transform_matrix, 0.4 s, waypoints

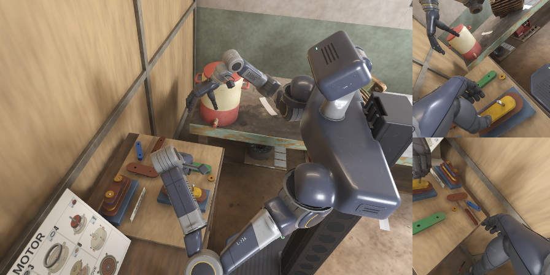R 444 -258 214, 0 0 -100, 94 35 0, 96, tips 15 -12 123, 21 104 125, 4 100 126, -12 97 123, -29 93 107. L 435 62 145, 0 1 -100, 7 100 1, 40, tips 15 -19 124, 21 -74 126, 4 -74 126, -12 -75 122, -27 -76 110. Base. Camera 269 640 912, 12 -72 -69, -98 -20 4
right matrix: -0.353 0.936 0.004 0.444 0.936 0.353 0.001 -0.258 -0.001 0.004 -1.000 0.214; gripper: 0.096; thumb: 0.015 -0.012 0.123; index: 0.021 0.104 0.125; middle: 0.004 0.100 0.126; ring: -0.012 0.097 0.123; little: -0.029 0.093 0.107
left matrix: -0.998 0.066 0.000 0.435 0.066 0.998 0.013 0.062 0.001 0.013 -1.000 0.145; gripper: 0.040; thumb: 0.015 -0.019 0.124; index: 0.021 -0.074 0.126; middle: 0.004 -0.074 0.126; ring: -0.012 -0.075 0.122; little: -0.027 -0.076 0.110
base: 0.000 0.000 0.000

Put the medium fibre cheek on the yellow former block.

right matrix: -0.385 0.923 0.003 0.451 0.923 0.385 0.001 -0.248 0.000 0.004 -1.000 0.213; gripper: 0.079; thumb: 0.015 0.003 0.124; index: 0.021 0.090 0.125; middle: 0.004 0.094 0.125; ring: -0.012 0.093 0.122; little: -0.027 0.084 0.109
left matrix: -0.998 0.065 0.002 0.435 0.065 0.998 0.004 0.066 -0.002 0.004 -1.000 0.160; thumb: 0.016 -0.019 0.124; little: -0.028 -0.076 0.109
